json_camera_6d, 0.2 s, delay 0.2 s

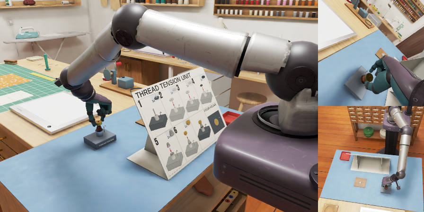R -237 57 1020, 0 92 40, 49 -35 80, 18, tips 14 24 124, 15 69 125, 6 43 74, -10 40 66, -21 39 60. Base. Camera 546, -1 -92 -39
{"arm": {"position": [-0.237, 0.057, 1.020], "rotation": [-0.872, -0.198, 0.447, 0.489, -0.345, 0.801], "gripper": 0.018, "thumb": [0.014, 0.024, 0.124], "index": [0.015, 0.069, 0.125], "middle": [0.006, 0.043, 0.074], "ring": [-0.010, 0.040, 0.066], "little": [-0.021, 0.039, 0.060]}, "base": [0.000, 0.000, 0.000]}

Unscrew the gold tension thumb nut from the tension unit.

{"arm": {"position": [-0.237, 0.060, 1.016], "rotation": [-0.824, -0.217, 0.523, 0.566, -0.324, 0.758], "gripper": 0.016, "thumb": [0.015, 0.024, 0.124], "index": [0.016, 0.065, 0.125], "middle": [0.006, 0.044, 0.074], "ring": [-0.010, 0.040, 0.066], "little": [-0.021, 0.039, 0.060]}, "base": [0.000, 0.000, 0.000]}
